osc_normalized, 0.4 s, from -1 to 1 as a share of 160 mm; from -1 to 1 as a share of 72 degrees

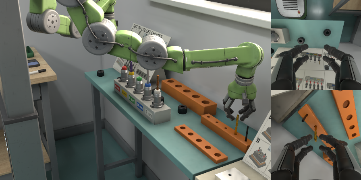R 595 -405 110, 14 21 -97, -83 55 0, 18, tips 18 -17 147, 18 17 146, -18 17 146, -18 -16 146. L 442 422 188, 1 0 -100, 0 100 0, 42, tips 18 29 146, 18 -29 147, -18 -29 146, -18 29 146. Base. Camera -199 -1179 655, 41 83 -39, 89 -45 -1

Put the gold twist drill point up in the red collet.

[0.000, 0.000, 0.000, 0.000, 0.000, 0.000, 0.88, 0.000, 0.034, 0.000, 0.000, -0.034, -0.001, 0.000, -0.032, 0.000, 0.000, 0.026, 0.000, 0.000, 0.000, 0.000, 0.000, 0.000, 0.000, 0.34, 0.000, 0.000, 0.000, 0.000, 0.000, 0.000, 0.000, 0.000, 0.000, 0.000, 0.000, 0.000, 0.000, 0.000, 0.000]
